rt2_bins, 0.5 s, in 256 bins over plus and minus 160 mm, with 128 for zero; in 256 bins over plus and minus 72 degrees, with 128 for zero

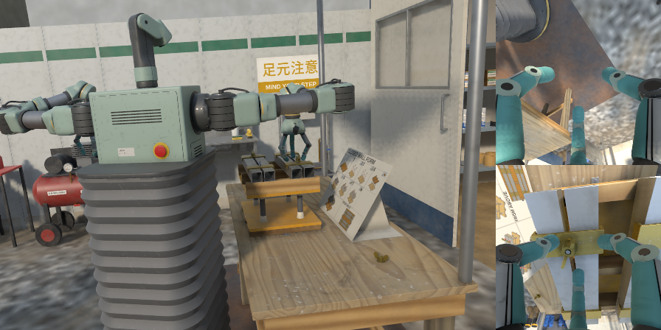R 423 -386 251, 1 0 -100, 32 95 0, 56, tips 0 -36 146, 31 18 147, -31 18 146. L 349 423 314, 0 0 -100, -15 99 0, 68, tips 0 42 147, 36 -21 147, -36 -21 147. Base. Camera -1031 -499 537, 96 20 -21, 19 -98 -7

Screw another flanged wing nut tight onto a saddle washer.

0 134 157 129 128 129 128 155 128 128 128 128 128 128 128 128 128 128 128 128 128 128 128 133 128 128 128 128 128 128 128 128 128 128 128 128
